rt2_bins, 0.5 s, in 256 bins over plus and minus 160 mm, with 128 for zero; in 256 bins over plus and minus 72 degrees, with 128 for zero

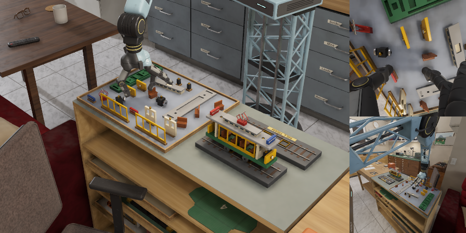R 822 163 938, -3 1 -100, -99 17 3, 74, tips 0 -50 176, 30 125 157, 0 47 178, -30 125 157. Camera 1609 1631 1957, -45 -69 -57, -83 56 -2

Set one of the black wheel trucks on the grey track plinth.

0 106 145 134 128 128 144 156 128 136 128 128 128 128 128 121 128 128 128 128
